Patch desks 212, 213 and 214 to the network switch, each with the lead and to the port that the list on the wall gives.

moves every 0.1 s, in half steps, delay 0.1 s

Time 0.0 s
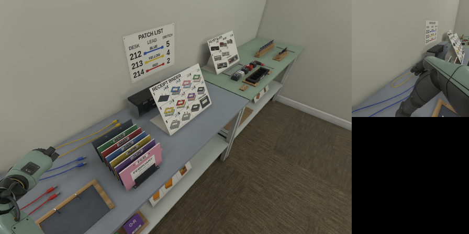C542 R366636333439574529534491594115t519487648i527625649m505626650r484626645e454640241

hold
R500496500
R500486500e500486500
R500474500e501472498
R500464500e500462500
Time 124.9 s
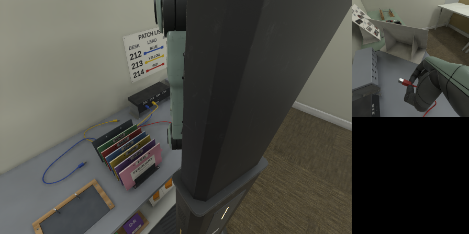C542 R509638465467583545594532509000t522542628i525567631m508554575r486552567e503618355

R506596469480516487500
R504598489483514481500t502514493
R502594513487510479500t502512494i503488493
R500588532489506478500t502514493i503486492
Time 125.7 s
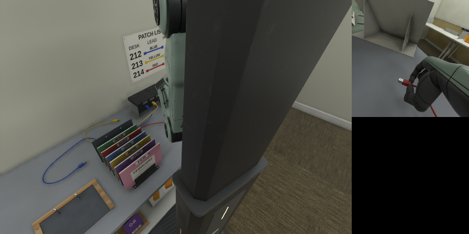C542 R512678468500595530600503491000t522542628i525567631m508554575r486552567e501618364

R499550522499498490500i504479486
R500534509
R500516500500500500500
R500504500t504521488i505480486
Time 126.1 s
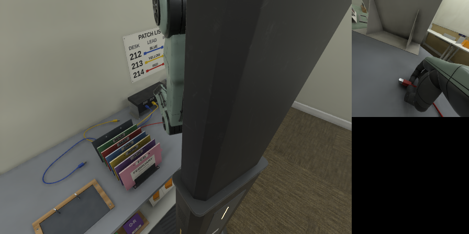C542 R512688472506596529600496492000t522542629i525567631m508554575r486552567e499616373

R500500500t503517491i503483489m500500499r500500499
Rt503512494i503487492m500500498r500500498
Rt502509496i502490494m500500499r500500499
hold
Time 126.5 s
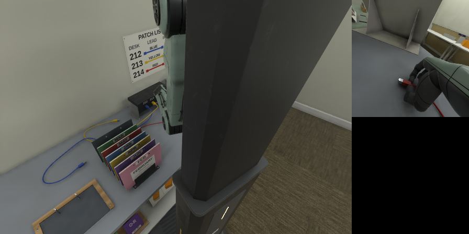C542 R512688472506596529600496491000t523542629i528567631m508554574r486552566e498616373

Rm500500501r500500501
hold
Rt501509496i501491495
R500504500t500504498i500496498
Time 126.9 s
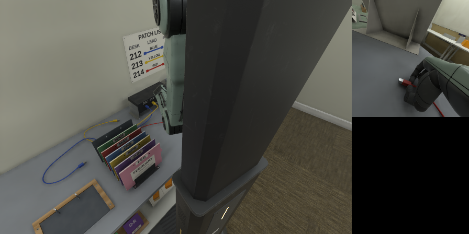C542 R512688472506596529600496491000t523542629i525567631m508554575r486552567e498616373

R500508500t500499500i501500500m500500499r500500499
Ri501500500
Rt500499501i501500500
Rt500498501i500501500
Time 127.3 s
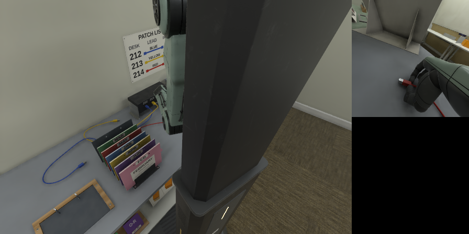C542 R512689472506595529600497491001t523541628i526569631m508554574r486552566e498616373

Rt500496501i499502500
Rt500492501i499507499m500499503r500499503
Rt500487502i498512499m500498508r500497507
R500494500t499485503i497515499m500498510r500497509
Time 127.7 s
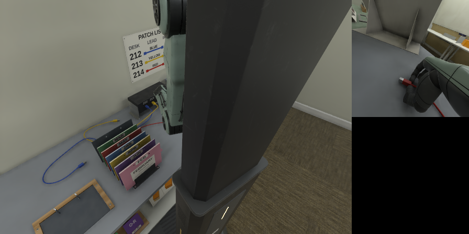C542 R512689472506595529600497491006t523538627i525573630m508554576r487552568e498616373

R498478499503500499500t499486502i498507500m499499510r500497508
R498472499514494499500t499495500i499501500m499500507r500499506
R497476498527486501500t499504499i500497500r500500504
R497484494533482502500t500507499i500498500m500501502
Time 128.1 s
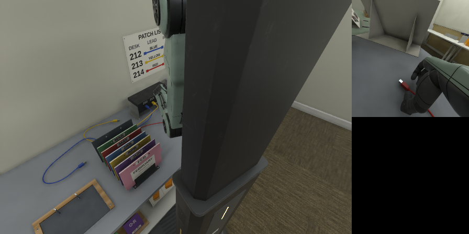C542 R512684473505593536600497495024t522525629i523583630m508552588r487548578e499617369

R497488494534482501500t500506500
R497492498528486500500m500500501r500500501
R497496501521490500500
R499498502513494501500
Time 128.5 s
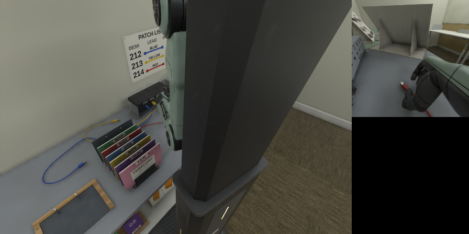C542 R511681473499583556600497506016t522532629i523581630m508552589r487549579e503618355

hold
hold
hold
hold
R499508513500508500500t500499499i500501500
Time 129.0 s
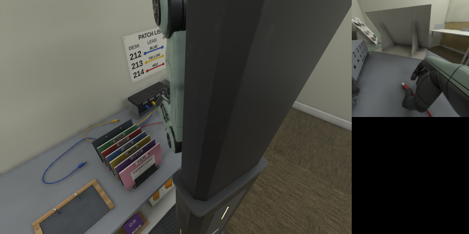C542 R511681473498581559600497507016t522532629i523581630m508552589r487549580e504618353

R501516526500516500500
R501522523500512500500t500499500
R500528512
R502526501498502499500
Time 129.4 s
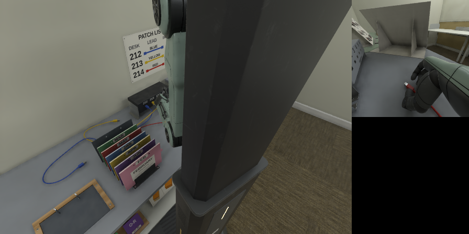C542 R511685477503580559600497500017t522531628i523582630m508552589r487549580e502618360

R501520498
R499512497500500500500
hold
R500510500
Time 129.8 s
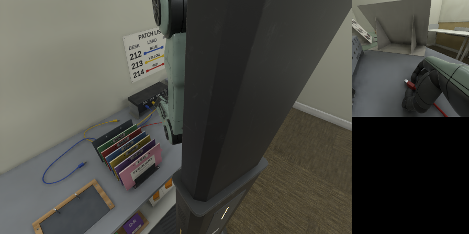C542 R511688477504581559600496499017t522531629i523582630m508552589r486548580e501618362

hold
Rt500499500
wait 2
Rt500503500i500497500
Rt500504500i501495500
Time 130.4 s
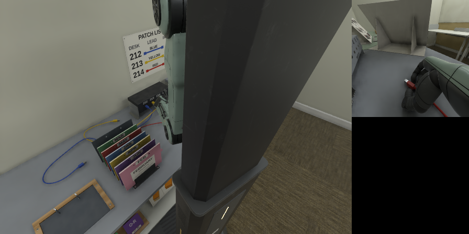C542 R511688477504581558600496499018t522531628i523582630m508552589r486548580e501618362

hold
Rt500503500i501495500
Ri500495500
Ri500495500
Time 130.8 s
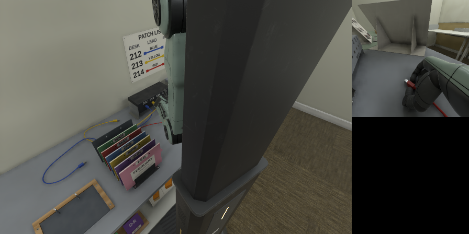C542 R511688477504581558600496499010t523535628i524576630m508552589r486548580e501618363

Rt499502500i500495500
Rt499503500i500495500
Rt500504500i501495500
Ri501495500
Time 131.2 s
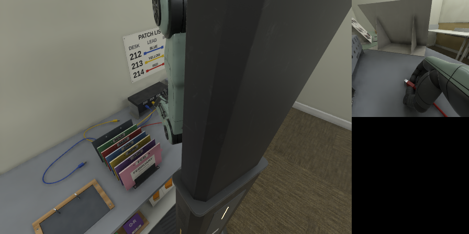C542 R511688477504581558600496499005t522537628i524571631m508552589r486549580e501618363

Rt500499500i500499500
Rt500508497i501492496m500500498r500500498
Rt502517492i503484490m500500496r500500496
Rt503522489i505480487
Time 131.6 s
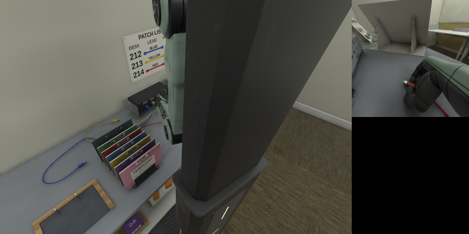C542 R511688477504581558600496499001t522540628i525567630m508552588r486549579e501618363

Rt503521489i504480487m500500496r501500496
Rm500500496
Rt503522489i504479487r501500497
Ri504479486m500500496r500500497
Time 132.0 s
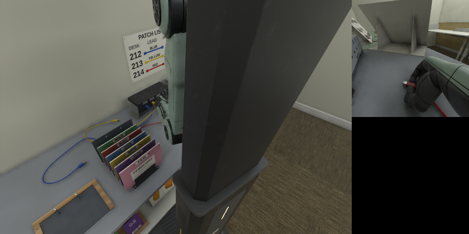C542 R511688477504581558600496500000t522541628i525567631m508552583r486549576e501618362

Rr500500497
Rt504522488i504478485m501500496r500501497
hold
Rm500501497r500501497
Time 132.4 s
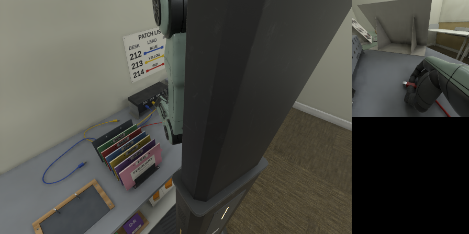C542 R511688477503581558600496499000t521541628i525567631m508552578r486550572e501618362

hold
R498498499m500501499r500501497
R498476499
R504452497502502501500t504521489i504479486m500501499r500501497
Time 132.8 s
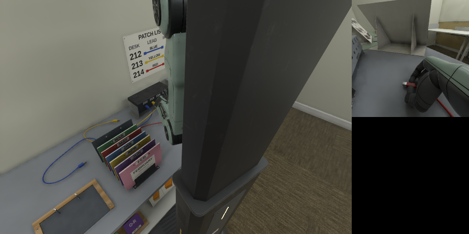C542 R511687477503581558600497499000t520541628i525567632m508554576r486551569e501618362

R515436490501504503500t504517492i503483489r500501497
R533434477502506505500t504513495i502486492m500501498
R554438461503512511500t504514494i502485491m500500499
R567446450502516513500t504516492i500483489
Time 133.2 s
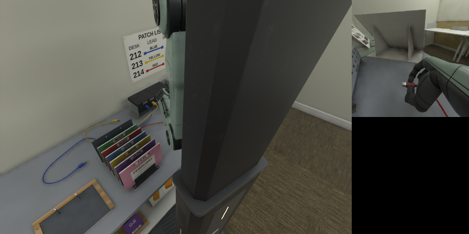C542 R516673473503581559600500495000t521542628i531565632m508555574r486552566e503618356

R573448447502518513500t504519490i497483488m500500501r500500501
R574448445503518511500t505521489i500480486
R573448447503518511500t505523488i503478484
R572450446502518513500i505477483
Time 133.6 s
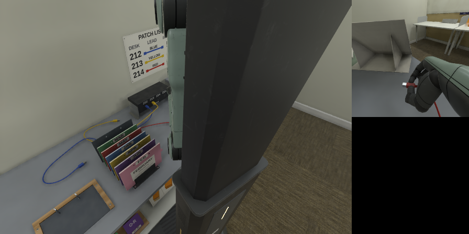C542 R532661461502580560598511483000t519542628i525566632m508555575r486552567e504618344

R572450446502518513500
R573448447502518513500
R573448447502520513500
R573448447503520511500
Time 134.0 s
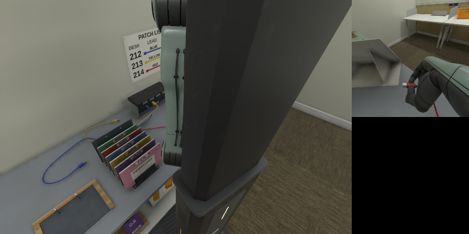C542 R548650449501578562593522470000t519542628i524566633m508555575r486552567e500616337

R573450447503518511500
R572450449502518513500
R570452450500518512500
R560460458500516509500
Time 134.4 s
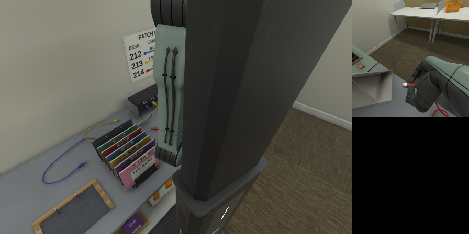C542 R564638436502577564585532459000t519542629i524566633m508555575r486552567e495617339

R544470470501512507500
R526482482
R510492494t506521489i505478484
Rt505519490i504480485
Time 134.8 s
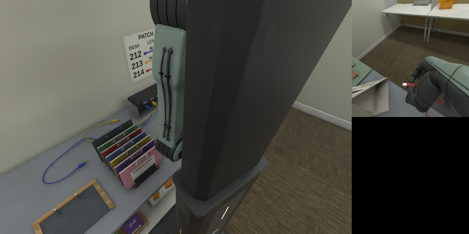C542 R573632430502576564581537454000t519542629i524566633m508555575r486552567e495617345

R500500500500502500500t505514493i504484489m500500499r500500499
Rt503510495i502487491
hold
Rm500500501
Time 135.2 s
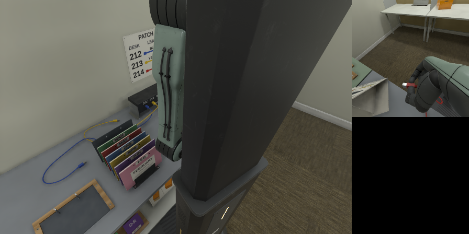C542 R573632430503577564580537453000t519541628i524566632m508555574r486552566e495617345

hold
hold
R500504500
R500516500e500514500
R500526500t503511496r500499501e502528501
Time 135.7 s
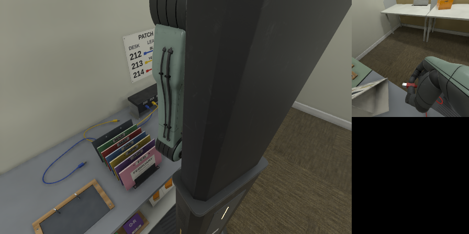C542 R573632430503577564580536453000t519541628i525566632m508555575r486552566e495617345

R498526499e502530501
R499512502
R500502500
hold
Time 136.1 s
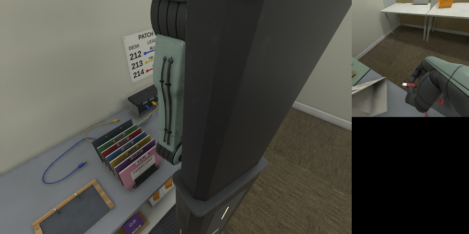C542 R572637430503577564580537453000t519541628i525566632m508555575r486551567e495623345

hold
hold
R483504514497494505500
R463510530496486511500
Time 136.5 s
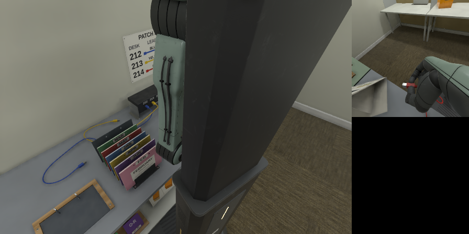C542 R572637431502577564580537453000t519541628i525566632m508555575r486551567e495622345

R443516544496480516500t503512495i503487491
R428518556495474520500
R419520562495472525500
R415522565494470527500t503514494i504484489
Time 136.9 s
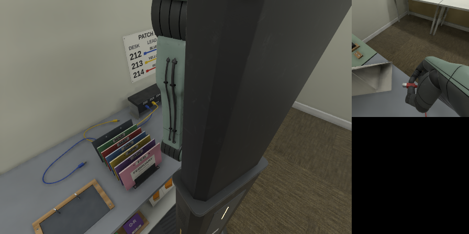C542 R557641441482578560582546465000t519541628i524566632m508555575r486551567e499623348

R414524564492468527500t503516493i504482488
R414524564492468527500t503518491i504481486
R414526559492468530500t506522489i505479485
R412530554490466534500t507524488i505477484
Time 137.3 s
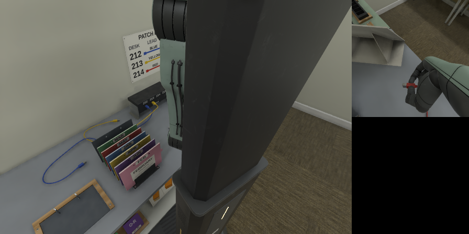C542 R537646456454574548577561480000t519541628i525566632m508555575r486551567e505623358

R410534546488466534500
R410536541487466536500i505477483
R410540534485466540500t506524487
R410544525482466540500
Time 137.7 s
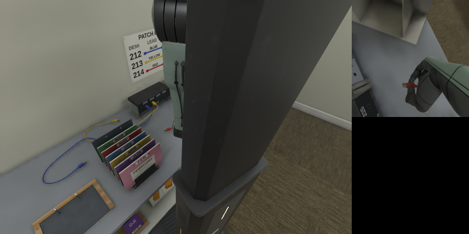C542 R516654465425561526562578492000t519542629i525566633m508555575r486551567e509622370

R416542519483468539500
R421540513482470536500
R428538510484472532500
R440534510486476529500
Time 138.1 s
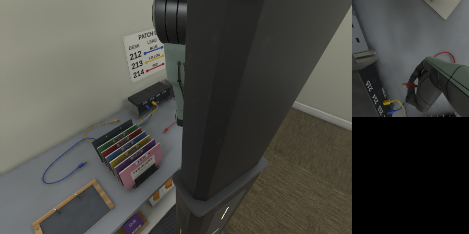C542 R496663468408538498538592492000t519542629i525566633m508555575r486551567e512619383

R444532510488478525500
R448528507490480522500
R455524507489484519500
R472518505493490512500
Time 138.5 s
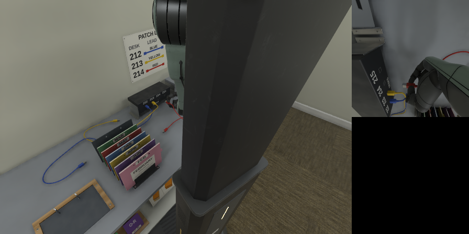C542 R483668469404519480521597489000t519542629i525566633m508555575r486551567e513614396

R490508501
hold
R501498498t506520490i504480486r500501500
Rt505515493i503483490m500500498r500501499
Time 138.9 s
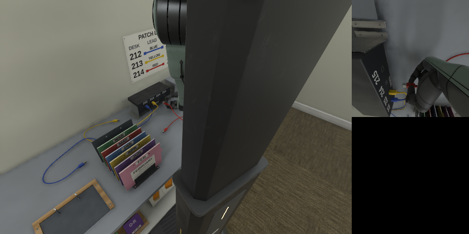C542 R481670469404515476518598488000t519542629i525566633m508555575r486551567e513612401

Rt505512495i503487492m500500499
Ri502487492
Rm500500501
hold
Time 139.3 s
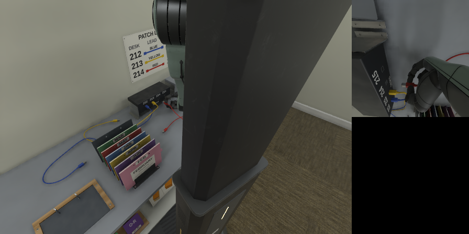C542 R481670469404515477518598488000t520542629i527566632m508555574r486552566e513612400

hold
hold
R499500502
R491502509501502503500
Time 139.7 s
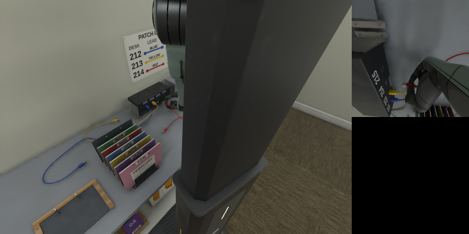C542 R481670469404515477518598488000t520541629i524566633m508555575r486552566e513612400

R481504517504506505500
R476506523506506506500r500499501
R473504524506506506500t504514494i503486491
R477504521506506506500
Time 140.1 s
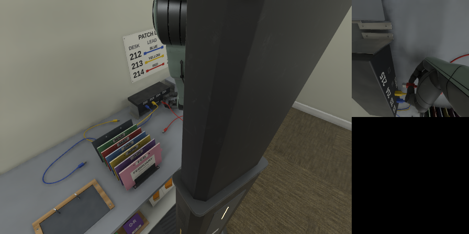C542 R477671473403512480514598490000t520541629i525566633m508555575r486552567e513611402

R481504517505506503500t504516492i503484489
Rt505518491i504482488
R499500502502502501500t504517491
Rt503513494i501486491r500501499
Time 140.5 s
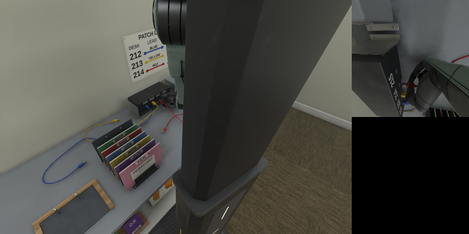C542 R473671477402511484512599492000t520542629i525566633m508555575r486551567e512611403

Rt504512495i502487492r500501500
hold
hold
hold
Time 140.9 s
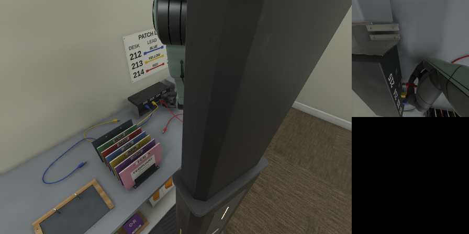C542 R473671477402510484512599493000t520541629i524566633m508555575r486552567e512611402

hold
hold
hold
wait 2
R498498503507510508500
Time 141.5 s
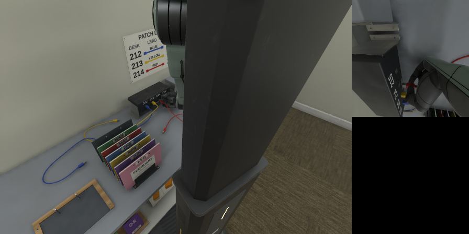C542 R473671477402510484512599493000t520541629i525566633m508555575r486552567e512611402

R498498508515520515500
R497500505516522516500t504514493i503486491
R495502502513518514500
R495502502507510508500t504516492i503484489
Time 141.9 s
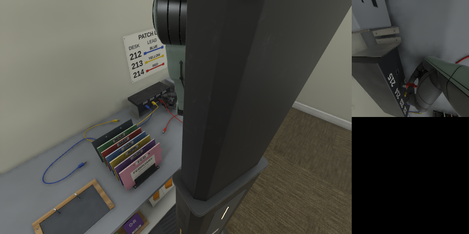C542 R473671478400502497502600502000t520541629i524566633m508555575r486552567e512614396

R495502504503504504500t504515493i503484490
R495502502t504512494i502487492
R496504500
R495504497t504515493i502485490
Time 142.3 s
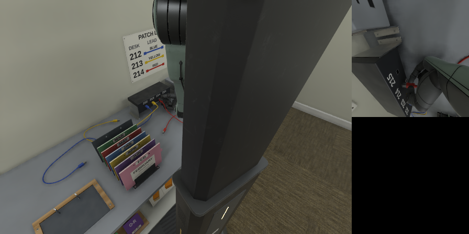C542 R472671479400499500499600504000t520541629i525566632m508555575r486552567e512615393

R495502497t504513494i503487492
R495504497499498497500t504513495
R497504498496496495500t504514494i502486491
R499498502493488487500t504516493i500485490
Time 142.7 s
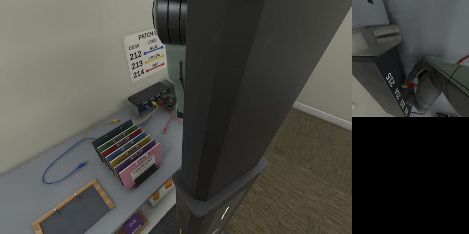C542 R471672478400500499500600504000t520541629i529565632m508555575r486552567e511615393

R501496507490480481500t504518491i500483489
R500496509486478481500t505521490i503481487
R500494509483478486500t506523488i505479485
R500496509480480491500t506525486i505477483
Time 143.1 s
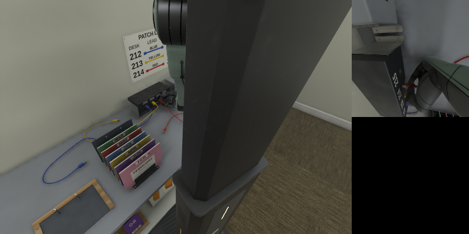C542 R472671479402511486511599496000t519541629i524566632m508555575r486552567e511612401

R500498509477482496500
R498498508484490500500
R497500505503504504500
R496500503513514505500
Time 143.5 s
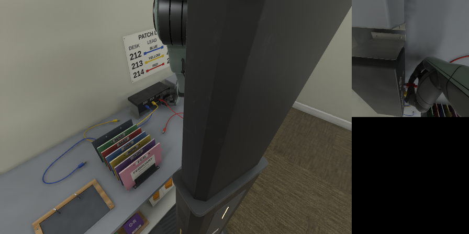C542 R472670480403509476513598485000t519541629i525566633m508555575r486552567e512603415

R494500499514514503500
R496500500512508500500
hold
hold
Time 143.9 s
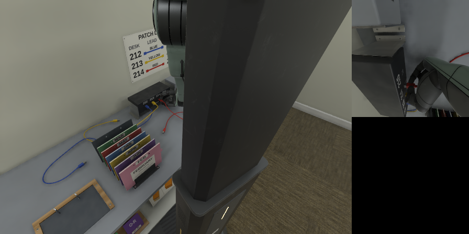C542 R471670480402510484511599494000t519542629i525566633m508555575r486552567e512609406

hold
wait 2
R498500499t506522488i504479485m500499501r500499501
R499502497t505512494i502490491m500499506r500498505
Rt503499499i499505497m500498510r501496509
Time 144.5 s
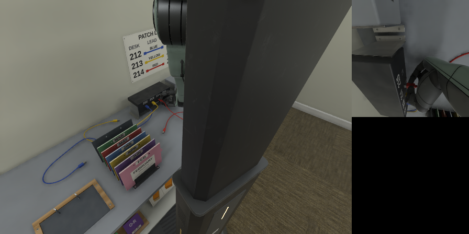C542 R471670480402510484511599494000t519542629i525566633m508554576r486552568e512609405

Rt503493500i498512498m500499513r500498508
Rt503492501i498512499r500499508
Rt502493501m500500503r500500507
R500500496503500504500t500498500i499502500m500500501r500500506
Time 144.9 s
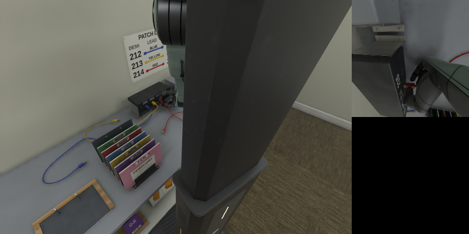C542 R471671480402510484511599494011t522535629i523578630m508552589r486549578e512610405

R500498488506500506500
R499500490
R497500496i500499500r500500499
Rr500500498
